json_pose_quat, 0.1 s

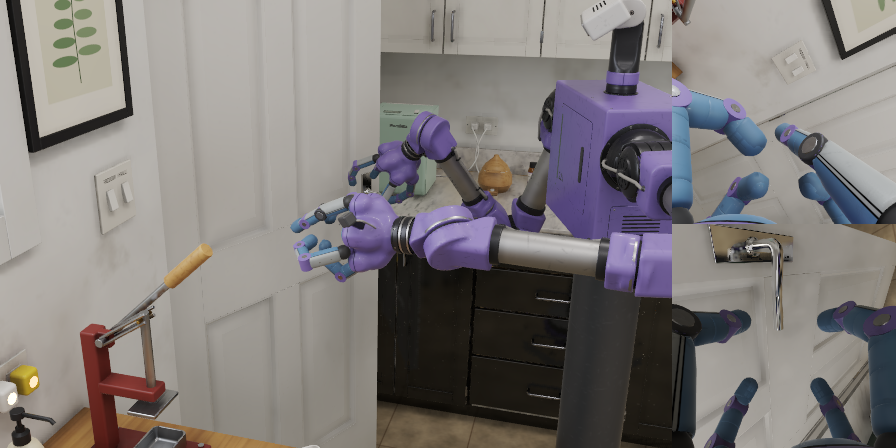R 510 -411 1078, 49 -49 -72, 13 86 -50, 99, tips 0 -59 179, 59 0 179, 0 60 179, -59 0 179. L 682 372 1260, 87 -48 -10, 22 19 96, 15, tips 0 0 179, 34 0 132, 0 -35 132, -34 0 132. Camera 639 1608 1716, -1 -94 -34, -100 2 -1
{"right": {"position": [0.510, -0.411, 1.078], "rotation": [0.265, -0.006, 0.927, -0.267], "gripper": 0.099, "thumb": [0.000, -0.059, 0.179], "index": [0.059, 0.000, 0.179], "middle": [0.000, 0.060, 0.179], "ring": [-0.059, 0.000, 0.179]}, "left": {"position": [0.682, 0.372, 1.260], "rotation": [0.619, 0.580, 0.462, 0.257], "gripper": 0.015, "thumb": [0.000, 0.000, 0.179], "index": [0.034, 0.000, 0.132], "middle": [0.000, -0.035, 0.132], "ring": [-0.034, 0.000, 0.132]}}

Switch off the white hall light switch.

{"right": {"position": [0.511, -0.411, 1.078], "middle": [0.000, 0.059, 0.179]}, "left": {"position": [0.682, 0.371, 1.256], "rotation": [0.637, 0.534, 0.477, 0.285], "index": [0.035, 0.000, 0.133]}}
